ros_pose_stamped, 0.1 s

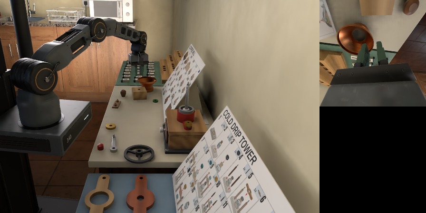R 319 562 106, 1 0 -100, -88 -47 -1, 22. Base. Camera 574 -840 547, -9 91 -41, 99 11 3
pose: {position: {x: 0.3189, y: 0.5620, z: 0.1062}, orientation: {x: -0.857, y: 0.515, z: -0.002, w: 0.002}}
gripper: {position: 0.0218}
base: {forward: 0.0000, left: 0.0000, turn_left: 0.000}

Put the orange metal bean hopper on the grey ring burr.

pose: {position: {x: 0.3191, y: 0.5615, z: 0.1012}, orientation: {x: -0.857, y: 0.516, z: -0.001, w: 0.002}}
